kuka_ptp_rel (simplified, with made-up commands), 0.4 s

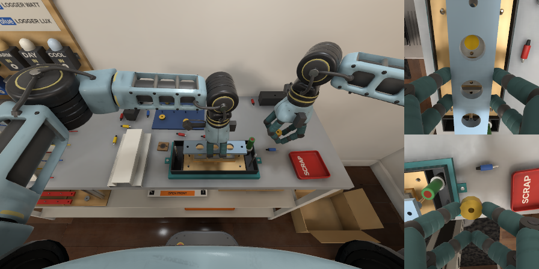R joints 107 60 -107 116 -79 87 -31, 406 -232 952, -11 1 -99, -9 -100 0, 20, tips 19 -18 130, 19 18 131, -19 6 127, -19 -7 127. L joints 89 11 -96 97 -91 84 86, 398 -42 903, 0 -1 -100, 100 0 0, 40, tips 18 29 131, 19 -28 131, -19 -28 131, -19 28 131. Torso joints 674. Base. Head 0 55. Camera 126 -1 1363, 57 0 -82, 0 -100 0

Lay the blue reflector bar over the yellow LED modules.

R: GRIP(4.9)
L: PTP_REL {A1 -0.83, A2 -0.11, A3 -0.83, A4 -0.33, A5 -0.89, A6 -0.90, A7 -0.09}
L: GRIP(25.5)
